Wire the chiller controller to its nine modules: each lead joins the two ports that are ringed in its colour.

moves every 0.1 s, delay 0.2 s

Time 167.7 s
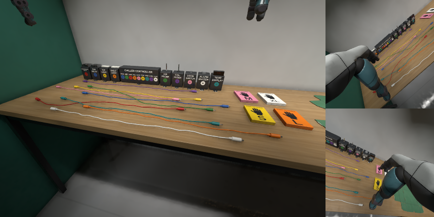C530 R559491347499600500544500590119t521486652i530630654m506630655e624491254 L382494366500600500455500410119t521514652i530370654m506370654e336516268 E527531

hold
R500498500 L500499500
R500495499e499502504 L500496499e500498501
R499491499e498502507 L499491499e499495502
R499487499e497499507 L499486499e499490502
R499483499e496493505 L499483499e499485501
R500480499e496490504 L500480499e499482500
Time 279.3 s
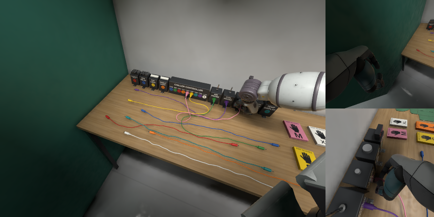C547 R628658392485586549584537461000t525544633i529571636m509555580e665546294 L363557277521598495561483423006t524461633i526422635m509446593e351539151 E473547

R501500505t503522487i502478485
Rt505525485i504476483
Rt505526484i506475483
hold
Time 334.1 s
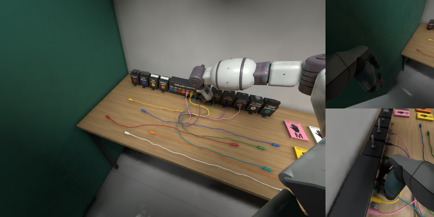C547 R569657420485586549584538460000t521547633i527572637m509556579e630558336 L363557277522598495561483423006t524461633i526422635m509446593e351539152 E473547

hold
R502499503t506520489i505479487
R501499500t502507497i502492497e499497501
Rt500499500i500501500e499496501
R501499500
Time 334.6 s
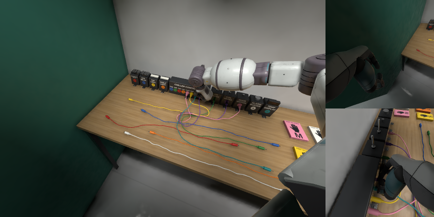C547 R569657419485585550584538460000t521546633i527572637m509556579e630558336 L363557277521598495561483423006t524461633i526422635m509446593e351539151 E473547

R501496498t500499500
R501491495t500499500i499501500
R500482489500498499500t500497500i499503500
R498474483500496497500t501495500i499505499m500499504
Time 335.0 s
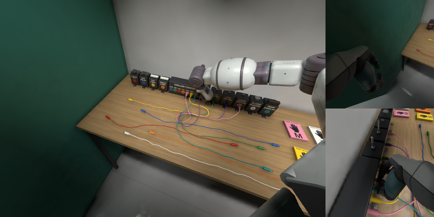C547 R569655418485585550584538461000t520545633i527574637m509556579e631556335 L363557277522598495561482423006t524461633i526422635m509446593e351539151 E473547

R491467477500491495500t503495500i500503499m500500507
R485466475499486492500m500500507
R484470480500483490500m500500508
R486477487500482490500m500499506
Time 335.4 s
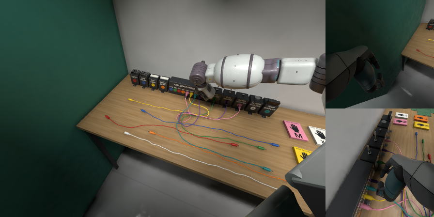C547 R566643410484586548590532471006t523540633i526578636m509555585e635553332 L362557277521598495561483423006t524461633i526422635m509446593e350539151 E473547

R488482492500482490500t501500500m500499506
R490484495500482490500
R491486496500482490500e498493502
R491486497500482490500
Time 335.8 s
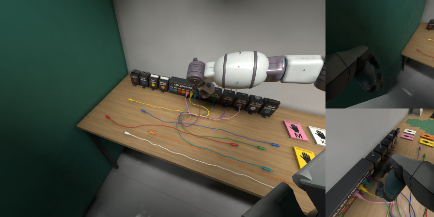C547 R561635405485589544598519496006t524540633i526578636m509554592e636551332 L363557277522598495561482423006t524461633i526422635m509446593e351539151 E473547

R490486498500482490500
R491487498500482490500
R491487498500482490500
R491485499500482490500
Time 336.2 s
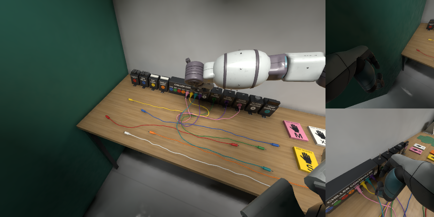C547 R557629404487591540598505521006t524540633i526578636m509554593e636548332 L363557277521598495561483423006t524461633i526422635m509446593e351539151 E473547

R491484499500482491500
R491482499500483491500
R490480498501483490500
R488478498501482490500
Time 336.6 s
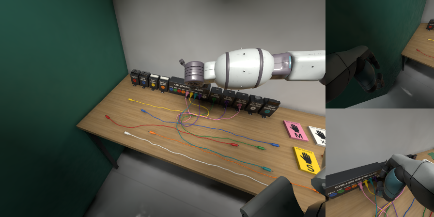C547 R554623403490593536589492545006t524540633i526578636m509554593e637547331 L363557277521598495561483423006t524461633i526422635m509446593e351539151 E473547

R488476498500482490500
R488473499500482491500
R487470499500482491500e504489496
R486468499500482491500
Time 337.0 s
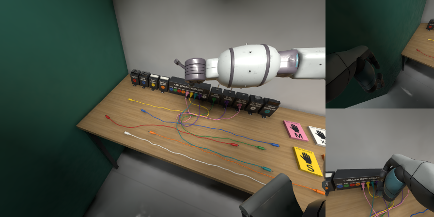C547 R549613403494594534573480566006t524540633i526578636m509554593e638544330 L363557277522598495561483423006t524461633i526422635m509446593e351539151 E473547

R485464500501482491500
R485462500501482490500
R485460498500482490500
R485458496500482491500
